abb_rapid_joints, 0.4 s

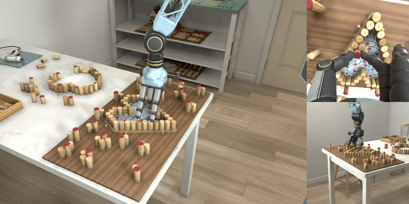R joints 47 59 21 102 -42 28 -70, 608 -333 87, -3 0 -100, 30 95 -1, 17, tips 0 -23 176, 30 103 173, 0 18 178, -30 103 173. Torso joints 651. Camera 534 640 722, 7 -84 -54, -99 -10 2
MoveAbsJ [46.8,59.1,20.5,102.2,-42.0,28.0,-69.8], vmax, fine, tool0;
g_MoveTo 17.0;
Set_thumb [0.0,-22.7,175.6];
Set_index [30.3,103.2,173.3];
Set_middle [0.0,17.6,178.1];
Set_ring [-30.3,103.2,173.3];
Set_torso [650.7];

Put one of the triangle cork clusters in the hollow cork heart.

MoveAbsJ [46.4,59.8,20.0,102.0,-42.3,27.3,-69.5], vmax, fine, tool0;
g_MoveTo 20.2;
Set_thumb [0.0,-23.7,175.6];
Set_index [30.3,102.2,173.3];
Set_middle [0.0,19.8,178.5];
Set_ring [-30.3,102.1,173.3];
